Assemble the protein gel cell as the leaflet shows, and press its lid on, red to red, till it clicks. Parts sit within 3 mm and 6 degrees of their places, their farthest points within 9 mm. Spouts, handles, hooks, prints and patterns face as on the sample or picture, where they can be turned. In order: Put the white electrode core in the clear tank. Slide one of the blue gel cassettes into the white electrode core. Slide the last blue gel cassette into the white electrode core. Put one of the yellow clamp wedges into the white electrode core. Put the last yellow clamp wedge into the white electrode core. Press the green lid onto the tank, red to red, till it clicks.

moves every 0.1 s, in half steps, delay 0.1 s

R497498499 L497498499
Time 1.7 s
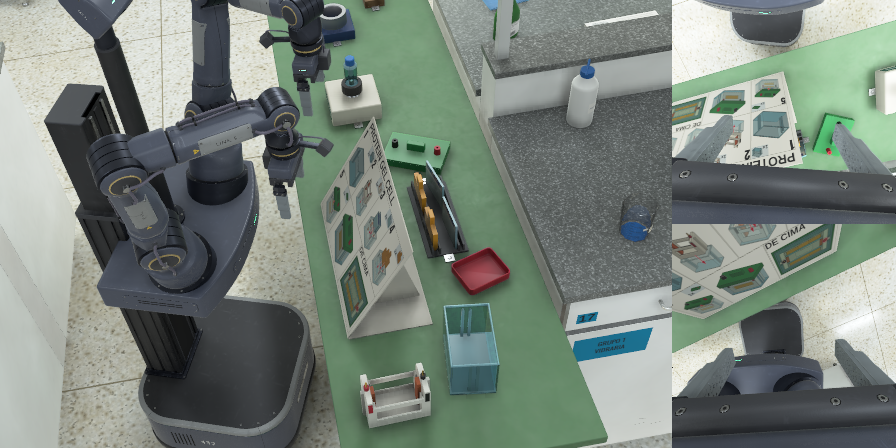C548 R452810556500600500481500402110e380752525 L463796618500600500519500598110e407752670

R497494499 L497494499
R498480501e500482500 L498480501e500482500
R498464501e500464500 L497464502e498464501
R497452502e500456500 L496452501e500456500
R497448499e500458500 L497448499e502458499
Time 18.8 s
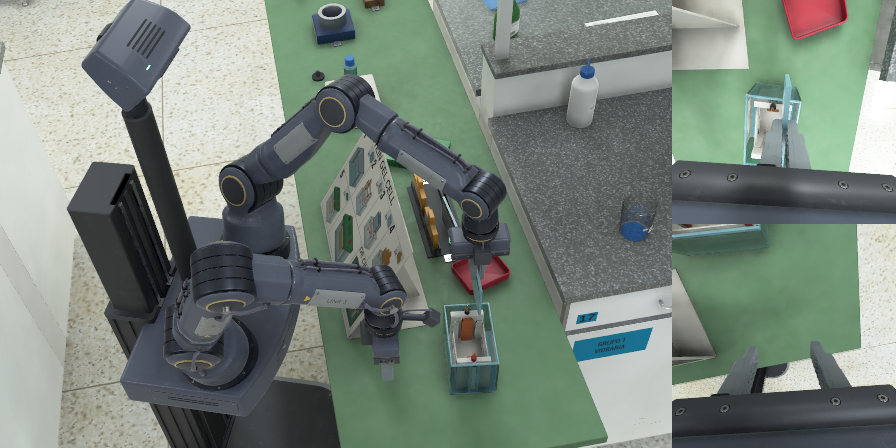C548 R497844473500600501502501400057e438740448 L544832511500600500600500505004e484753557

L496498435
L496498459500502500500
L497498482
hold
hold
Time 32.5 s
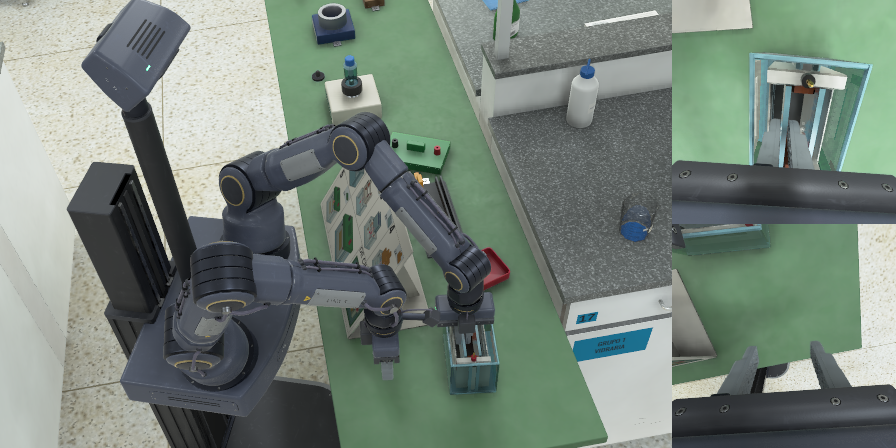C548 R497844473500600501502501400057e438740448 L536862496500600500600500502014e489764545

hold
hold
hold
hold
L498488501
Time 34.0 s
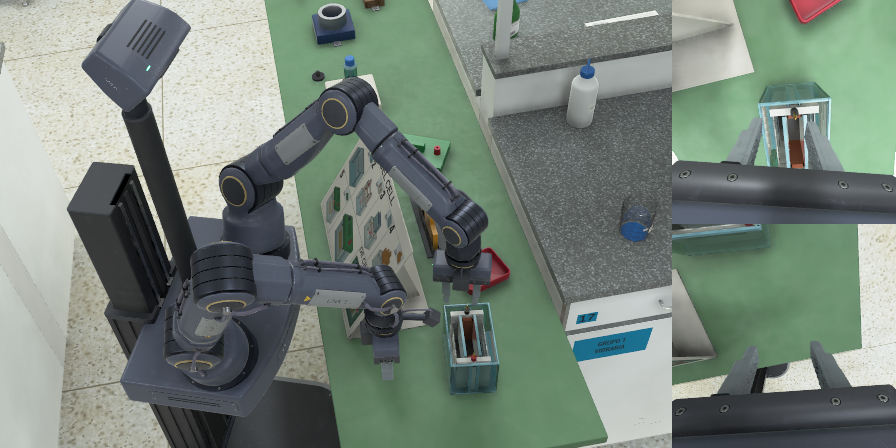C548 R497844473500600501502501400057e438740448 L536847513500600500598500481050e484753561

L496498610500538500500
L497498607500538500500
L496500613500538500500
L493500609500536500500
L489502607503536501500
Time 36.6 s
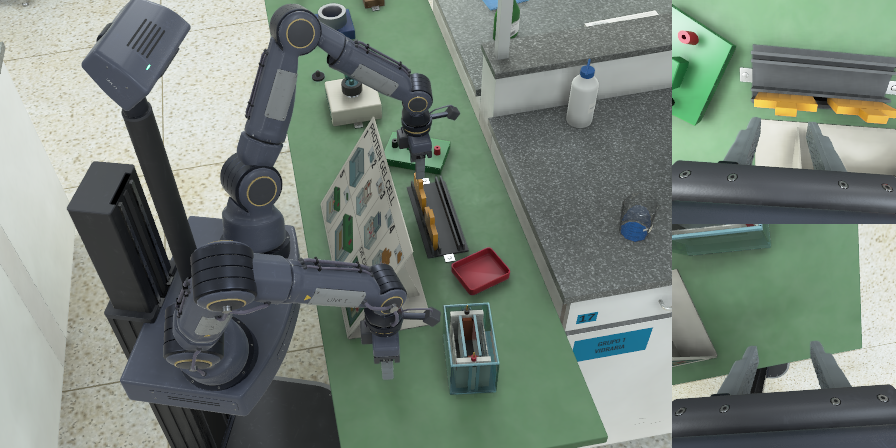C548 R497844473500600500502500400057e438740448 L520854615500600500516500401050e458747613

hold
hold
L499508498
L499518498
L499532498
L500542500
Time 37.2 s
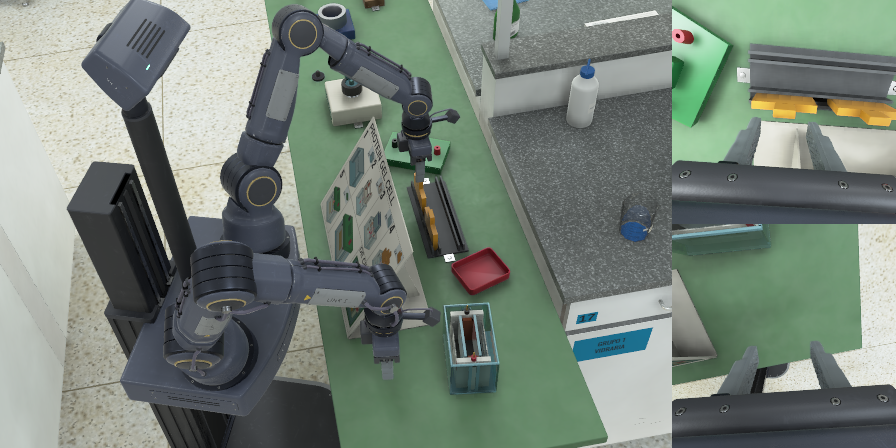C548 R497844473500600500502501400057e438740448 L520856614500600500515500401050e459747614

L498542501
L497538499500500500473
L499524498
L499512498
hold
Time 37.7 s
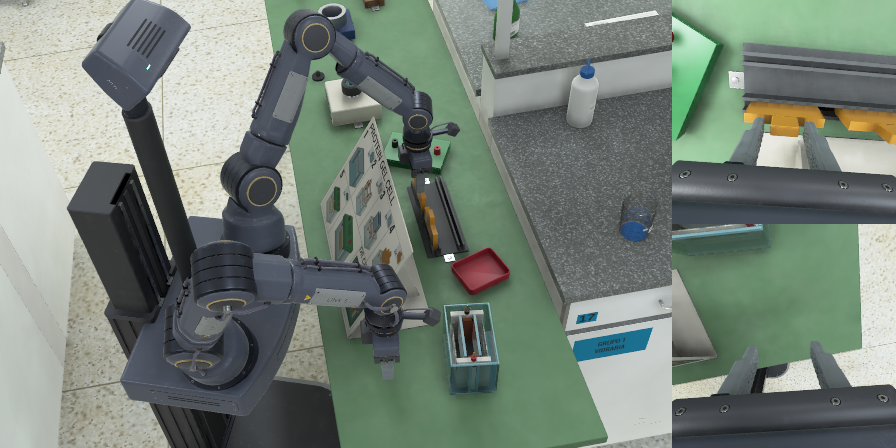C548 R497844473500600500502500400057e438740448 L520866614499600500515500401035e465752616

hold
hold
L497500499500500500494
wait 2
L497490499
L497478499
L499458498
L497440495
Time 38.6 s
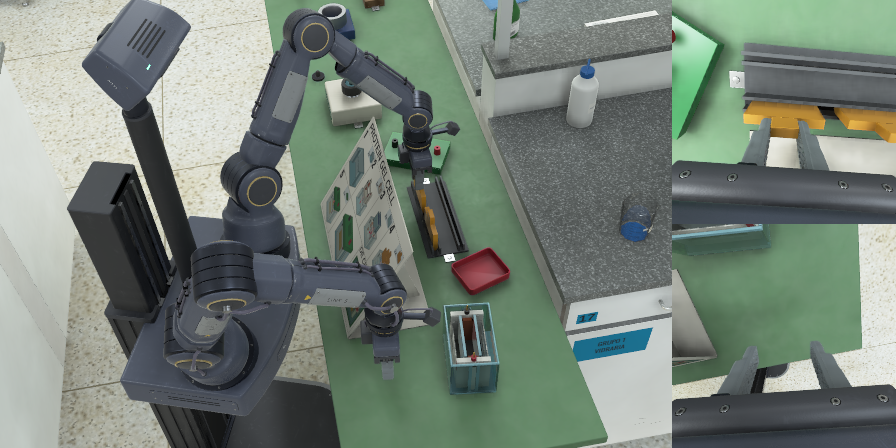C548 R497844473500600500502500400057e438740448 L520865614499600500516500401027e464751615

L490424490
L484412484
L477406474500502500500
L469404466
L465404461500502500500
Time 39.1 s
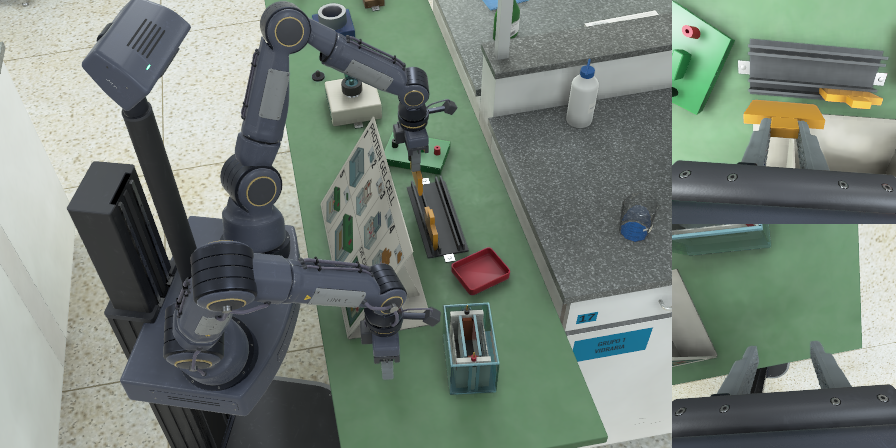C548 R497844473500600500502500400057e438740448 L518844611500600500515500401027e452742610

L464402459500504500500
L466408455
L473418448498504501500
L485442437
L498468421500504500500
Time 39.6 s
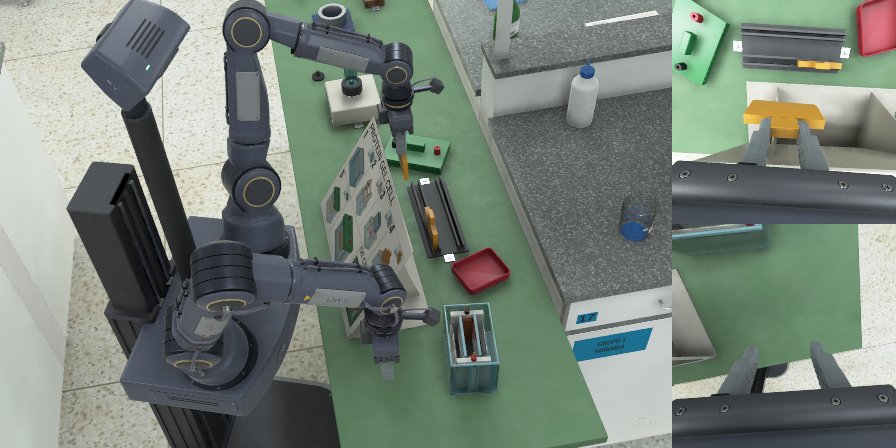C548 R497844473500600500502500400057e438740448 L509820599500600500512500401027e435736602

L512494409
L520512399500502500500
L525518395500502500500
L523520394499504498500
L525520392
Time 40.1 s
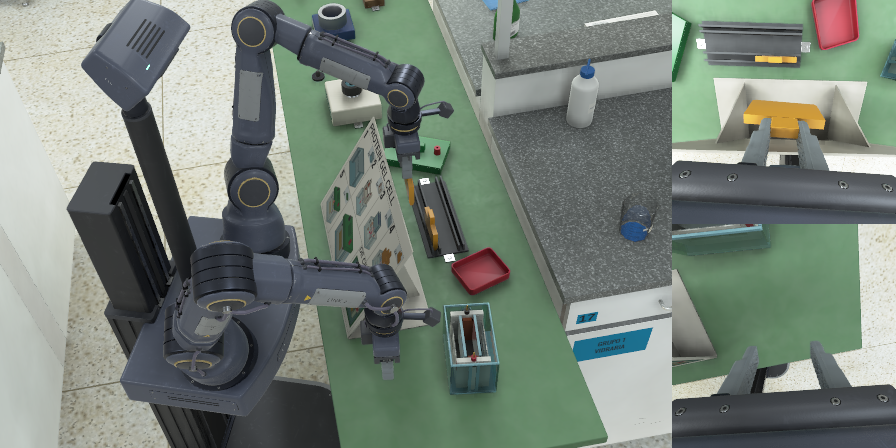C548 R497844473500600500502500400057e438740448 L513818574500600501510501400027e444737603

L526520390497504499500
L524518391
L524518391500502500500
L525518395500502500500
L525520392499504498500
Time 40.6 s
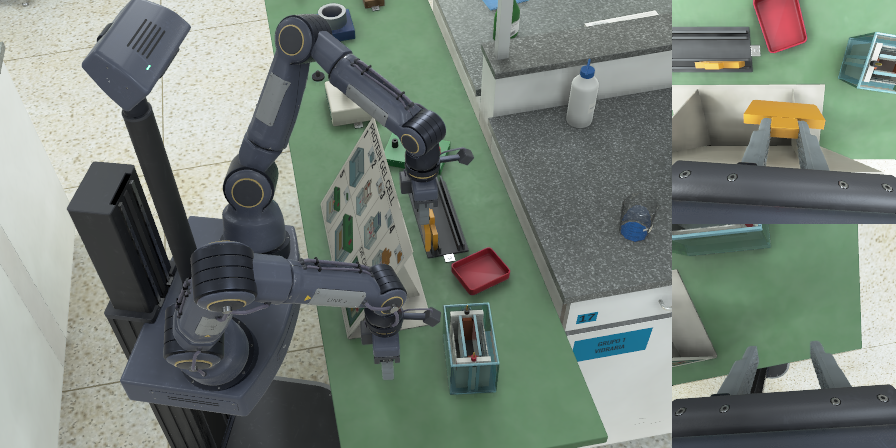C548 R497844473500600500502500400057e438740448 L520824546499600500507500400027e466743597

L525520395499504498500
L523520394
L525520395499502498500
L525518395499504498500
L522516402
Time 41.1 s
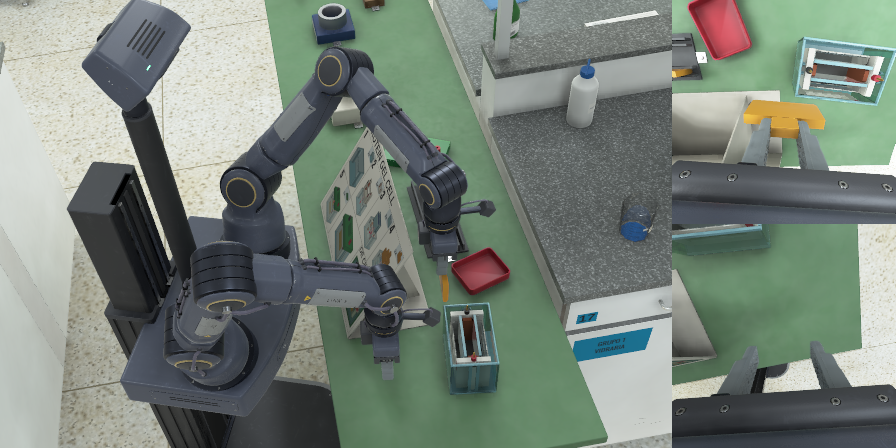C548 R497844473500600500502500400057e438740448 L527830517499600500504500400027e484752579

L519514416499502498500
L514512436499502498500
L509506460
L503502483
hold
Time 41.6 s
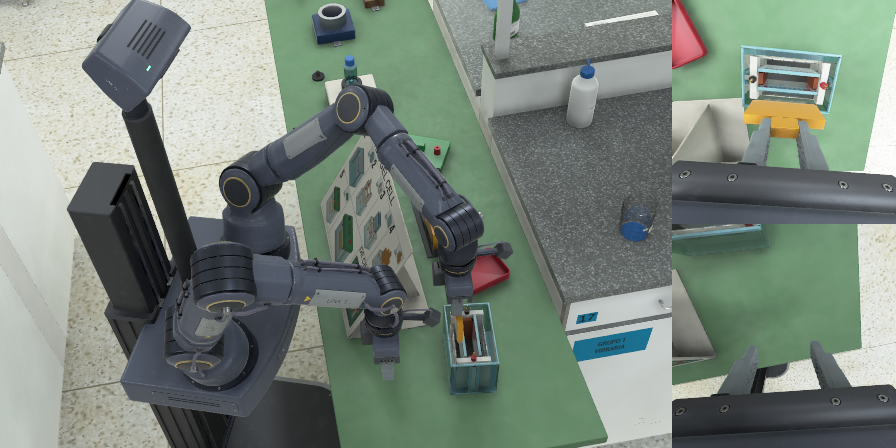C548 R497844473500600501502501400057e438740448 L532834496500600500502500400027e492761562

hold
hold
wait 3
L498498504
hold
L499498503
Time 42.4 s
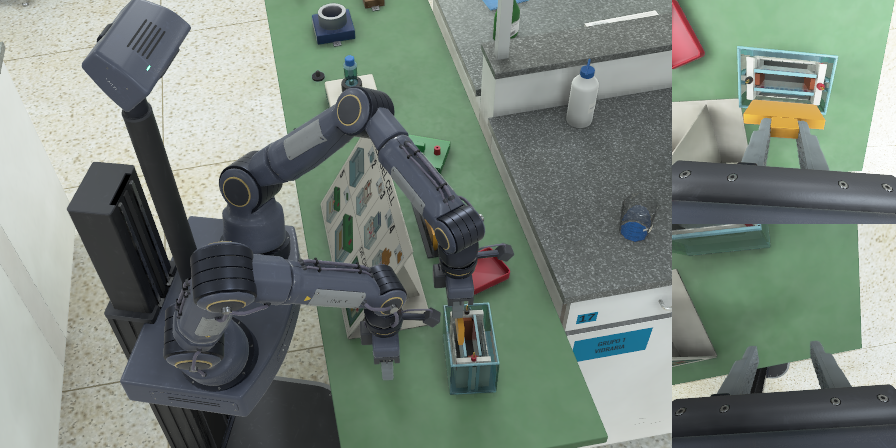C548 R497844473500600501502501400057e438740448 L532834496500600500502500400027e492761562

hold
hold
L498504501
L498510501
L498520501
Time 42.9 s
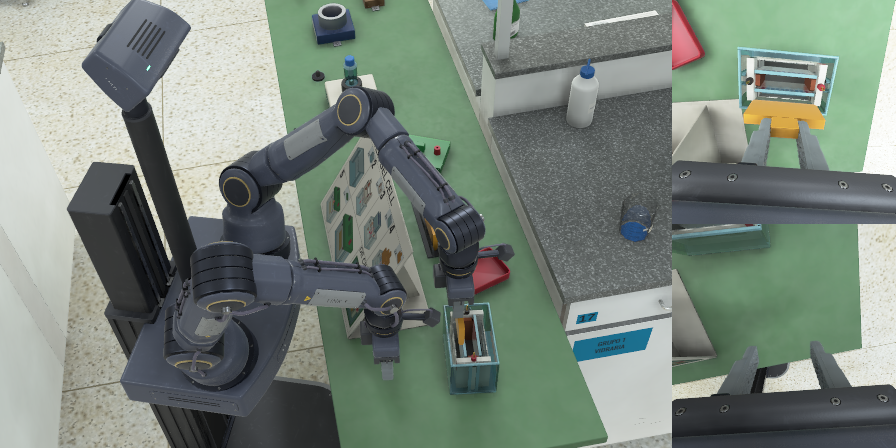C548 R497844473500600501502501400057e438740448 L533834496500600500502500400027e492761562

L498528501
L500534500
L500536500
L498536501
L497536502
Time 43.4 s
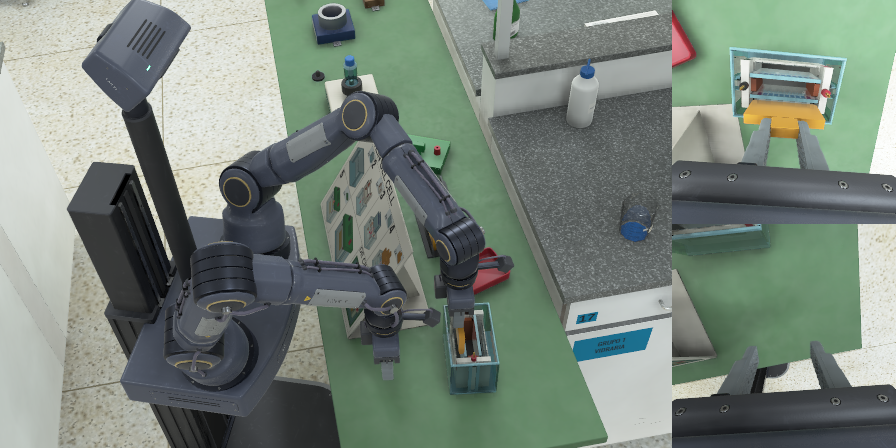C548 R497844473500600501502501400057e438740448 L533843496500600500502500400027e494764561

L498538501500500500500
L499540503
L498544501
L497548502
L497556502
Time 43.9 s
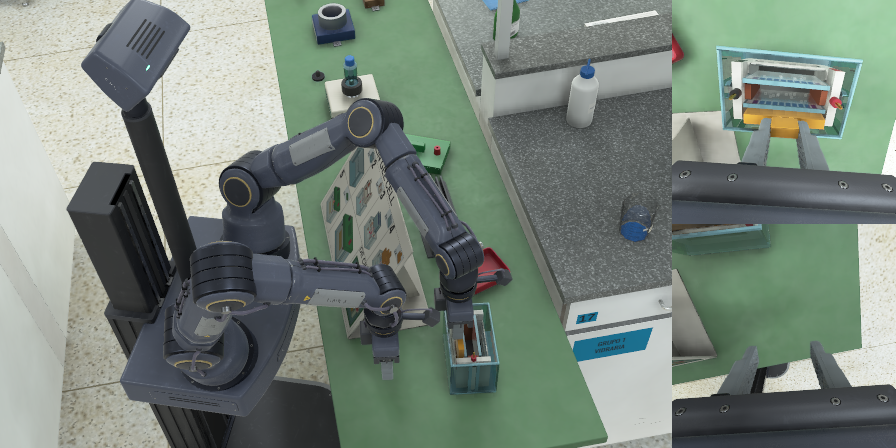C548 R497844473500600501502501400057e438740448 L533853496500600500502500400027e496767560

L498558501
L498556501
L497552502
L497538502
L497542502
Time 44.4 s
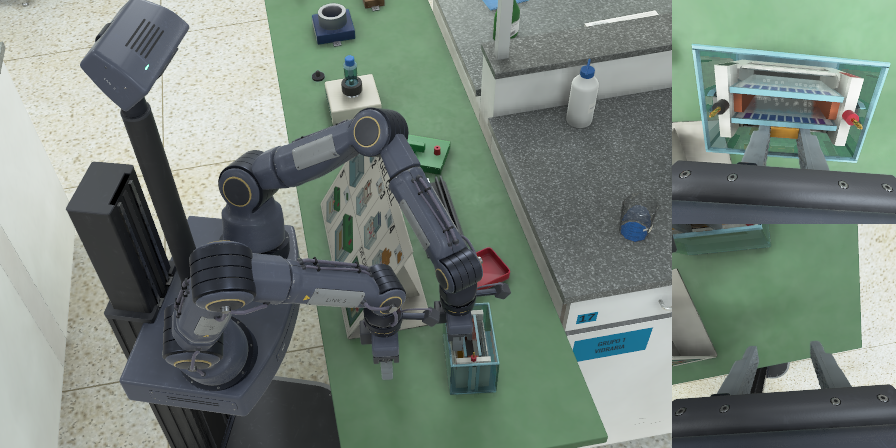C548 R497844473500600501502501400057e438740448 L533863496500600500502500400027e499772559

L497538502
L497528502499500503512
L497518502
L497508502
L497506502
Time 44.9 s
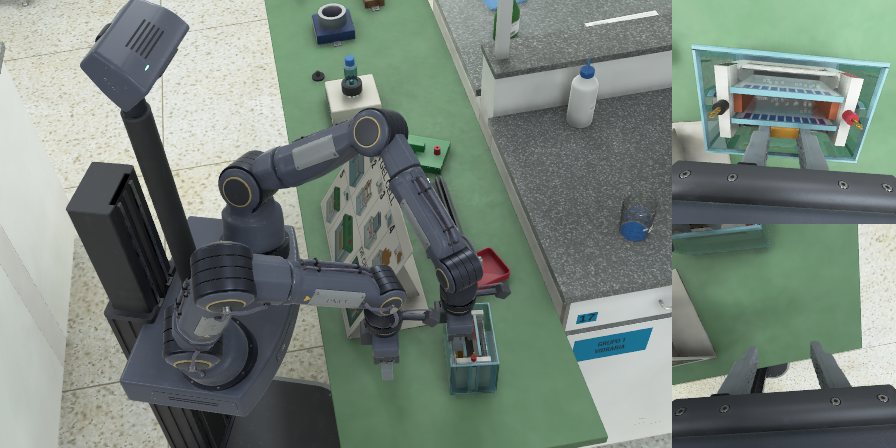C548 R497844473500600501502501400057e439740448 L533863496500600500502500400027e499772559

L496502501500500500500
L496500501
hold
hold
hold
L497490499
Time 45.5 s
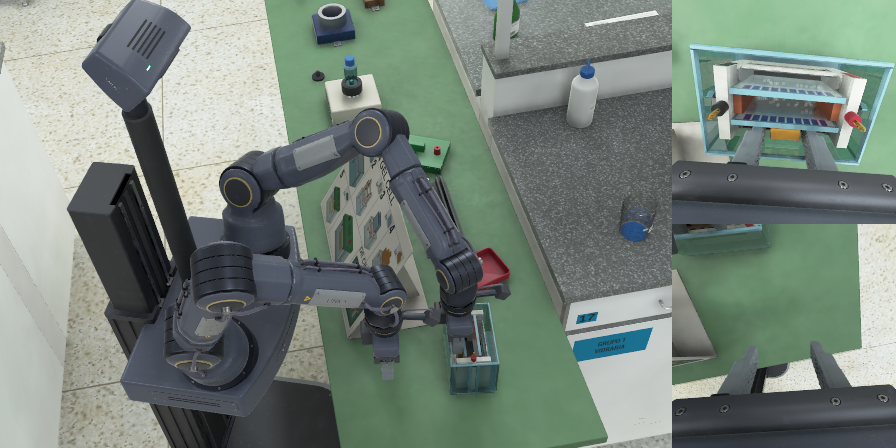C548 R497844473500600501502501400057e438740448 L533864496500600500502500400039e499772559

L497476499
L498454501e495488511
L498440504500500500511
L499438516
L496440529
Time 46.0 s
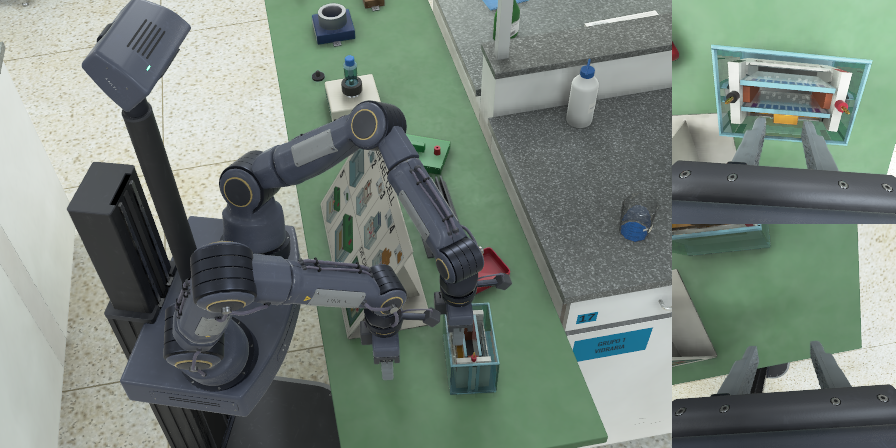C548 R497844473500600501502501400057e438740448 L533854497500600500502500400039e498769561

L495458559500498500500
L495478584500496500500
L493490602500496500500
L492498611500496500500
L492504615500494500500
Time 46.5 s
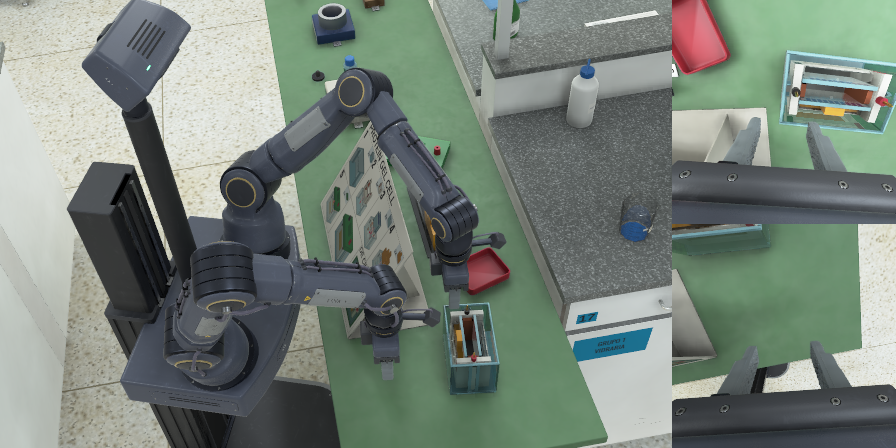C548 R497844473500600501502501400057e438740448 L532846516500600500504500400050e492760575

L492508618500494500500
L491512616500494500500
L492512615
L493512612501496502500
L492512615501494502500
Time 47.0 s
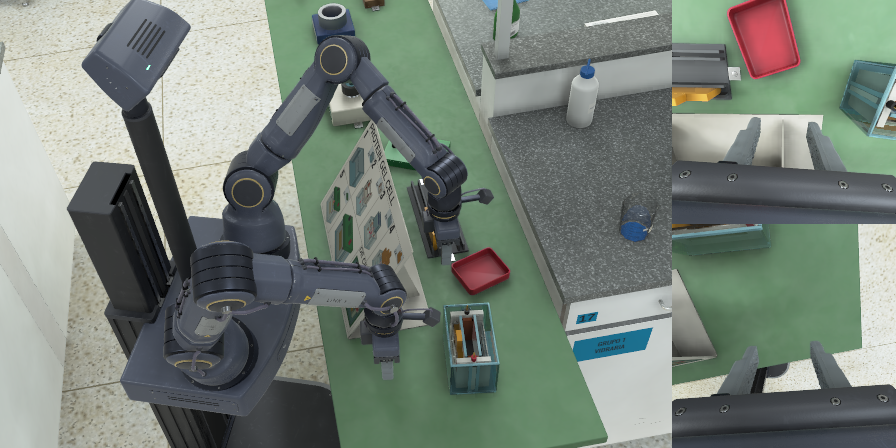C548 R497844473500600501502501400057e438740448 L530849547500600500509500400050e482754595

L492514615500494500500
L494512614500496500500
L493512605500496500500
L493510592502496499500
L493508571502496499500
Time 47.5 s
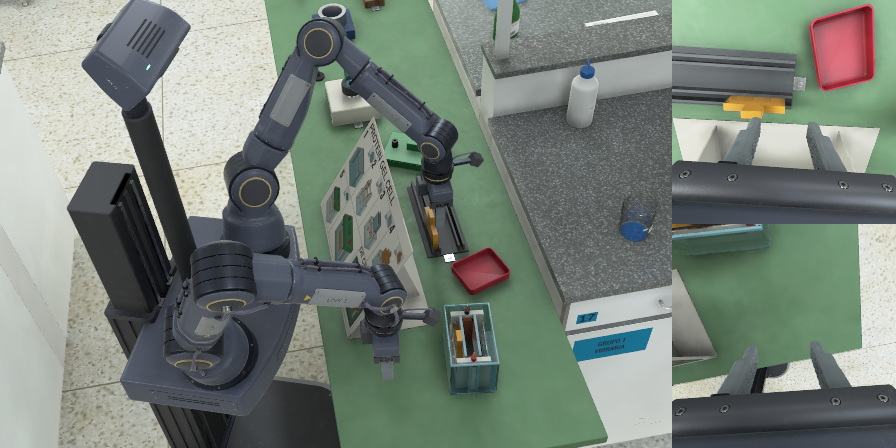C548 R497844473500600501502501400057e438740448 L529853577500600499514499401050e472751608

L495504542
L496500519
hold
hold
hold
hold
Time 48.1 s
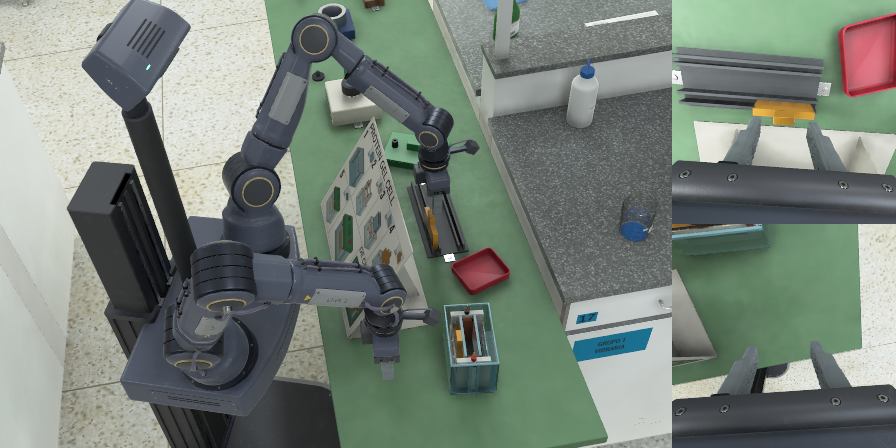C548 R497844473500600501502501400057e438740448 L528854585500600500515500401050e468751611

hold
L498498497
hold
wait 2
L499508498
L497520499
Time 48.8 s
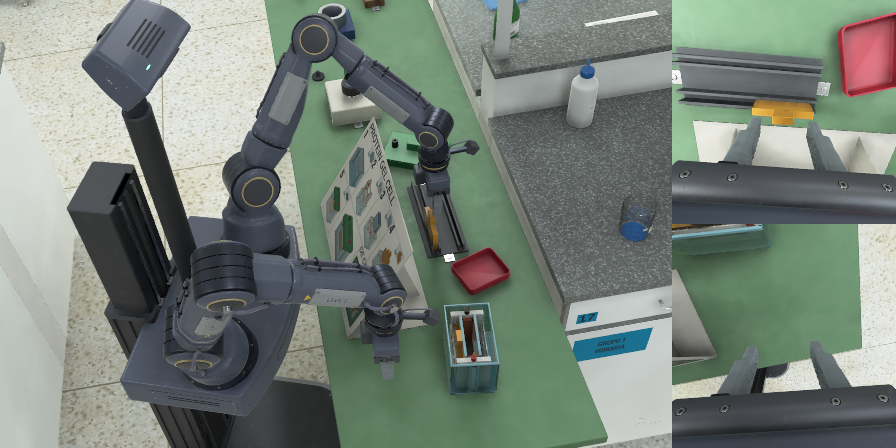C548 R497844473500600501502501400057e438740448 L528854585500600500515500401050e468751611

L498532501
L498542501500498500500
L498542501
L497538499500500500472
L497524499
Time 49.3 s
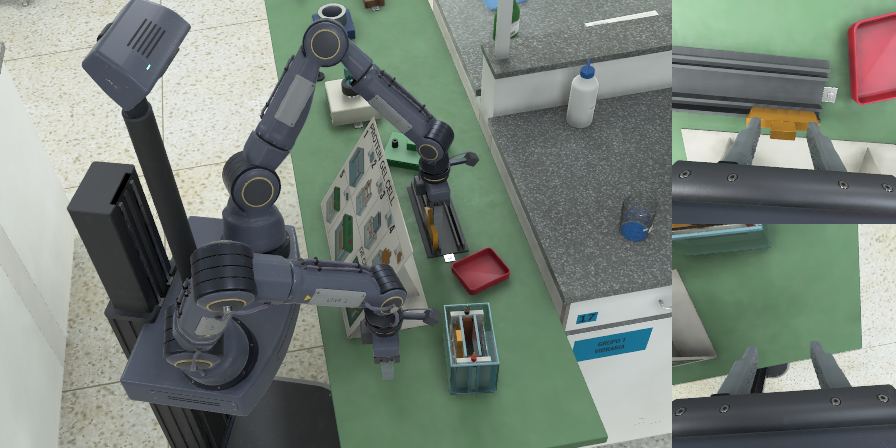C548 R497844473500600501502501400057e438740448 L528864585500600500516500401050e473754611

L497512499
L499504498
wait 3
L497500499500500500494
hold
hold
